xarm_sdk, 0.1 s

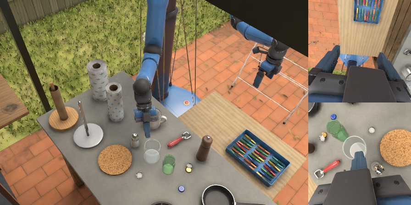R 501 -582 145, 52 -23 -82, -41 -91 0, 0. L 643 -6 276, 0 0 -100, 0 -100 0, 94. Base. Camera 1034 -998 1182, -49 41 -77, 60 80 4
right.set_servo_cartesian([501.2, -582.2, 145.2, -179.8, -34.7, -24.4])
right.set_gripper_position(0)
left.set_servo_cartesian([642.9, -5.9, 276.5, 180.0, 0.0, 0.0])
left.set_gripper_position(850)
base.move(0.0, 0.0, 0.0)

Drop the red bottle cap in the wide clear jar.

right.set_servo_cartesian([479.3, -595.3, 144.8, -179.8, -34.6, -25.9])
right.set_gripper_position(9)
left.set_servo_cartesian([642.9, -5.7, 276.3, 180.0, 0.0, 0.0])
base.move(4.7, -0.7, 1.5)
